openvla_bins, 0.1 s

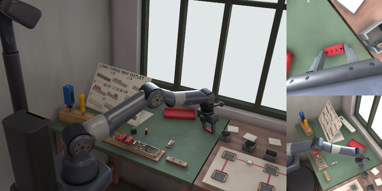R 360 181 1591, 19 79 58, 60 37 -71, 54. Base. Camera 882, 3 -89 -45

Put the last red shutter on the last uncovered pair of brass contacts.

128 128 128 128 128 128 104 128 128 128
